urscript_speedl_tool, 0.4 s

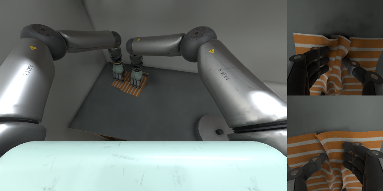R -42 577 466, -1 100 -1, -38 -2 -93, 33, tips 0 -27 144, 23 24 146, 0 23 146, -23 24 146. L -174 577 522, -1 100 -3, 38 3 93, 26, tips 0 24 144, 23 -19 146, 0 -20 146, -23 -20 146. Base. Head 0 58. Camera 1374, 0 85 53, 100 0 0

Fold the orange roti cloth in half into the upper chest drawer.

speedl(in_tool([-0.001, 0.001, 0.000, 0.00, 0.00, 0.00]), a=5) # right
rq_move(206) # right
set_thumb([0.000, 0.008, 0.000]) # right
set_index([0.000, -0.006, 0.000]) # right
set_middle([0.000, -0.006, 0.000]) # right
set_ring([0.000, -0.007, 0.000]) # right
speedl(in_tool([0.000, -0.004, 0.001, 0.00, 0.00, 0.00]), a=5) # left
rq_move(216) # left
set_thumb([0.000, -0.006, -0.001]) # left
set_index([0.000, 0.005, 0.000]) # left
set_middle([0.000, 0.005, 0.000]) # left
set_ring([0.000, 0.005, 0.000]) # left
set_base([0.000, 0.000, 0.000])
set_head([0.00, 0.00])
